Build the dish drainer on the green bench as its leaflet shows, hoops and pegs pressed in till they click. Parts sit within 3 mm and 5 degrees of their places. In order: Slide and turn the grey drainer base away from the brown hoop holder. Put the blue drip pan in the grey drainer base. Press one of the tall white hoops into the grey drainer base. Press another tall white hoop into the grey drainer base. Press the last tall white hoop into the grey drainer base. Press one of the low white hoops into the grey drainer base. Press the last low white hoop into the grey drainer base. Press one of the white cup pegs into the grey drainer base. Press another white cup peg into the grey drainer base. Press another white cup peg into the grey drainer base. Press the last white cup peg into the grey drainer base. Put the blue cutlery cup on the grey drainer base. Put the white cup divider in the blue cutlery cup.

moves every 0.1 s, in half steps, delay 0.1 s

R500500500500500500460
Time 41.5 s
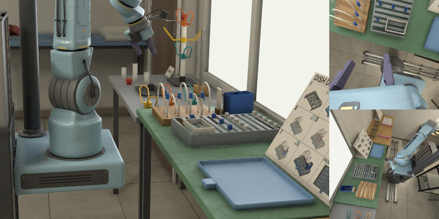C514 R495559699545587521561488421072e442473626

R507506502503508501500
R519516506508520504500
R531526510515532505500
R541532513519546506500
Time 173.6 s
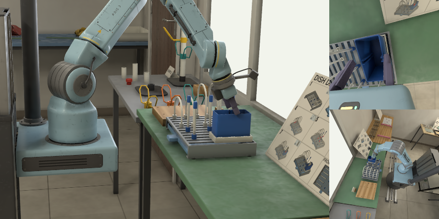C514 R560596661542590509520500402065e489497691

R502438563498478501462
R502452587498474501500
R501468602496470501500
R503482606497468503500
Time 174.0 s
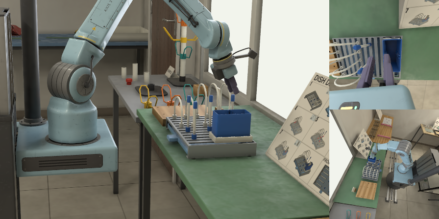C514 R560584676540591515537499407022e478491693

R503490607497466503500
R501494608498464501500
R500496609498462501500
R502498604499462503500
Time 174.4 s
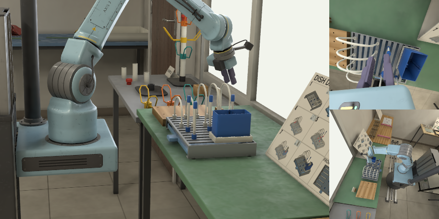C514 R561581700534592522560498420022e475493699

R501500600497462503500
R501500596496464501500
R500500598498464501500
R500498598499462503500
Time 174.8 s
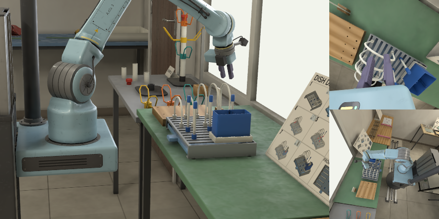C514 R561581722525593528580497440022e476497705

R499498596499462503500e515532531
R502498597498464501500
R501500600496464501500
R501498600497462503500
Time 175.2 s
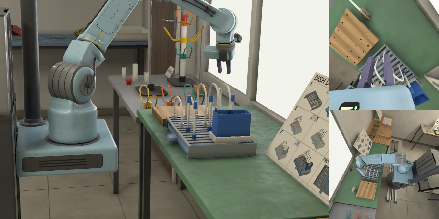C514 R562581743515594532593497465022e479503711

R501500602499462503500
R501504602498464501500
R501510602498466501500
R500524594499470503500
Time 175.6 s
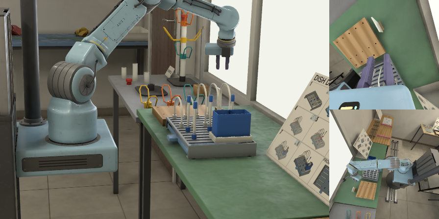C514 R562581763505595532599498489022e485514718

R501538578499474503500
R501552561500476500500
R499568545500478500500
R500570528501482502500
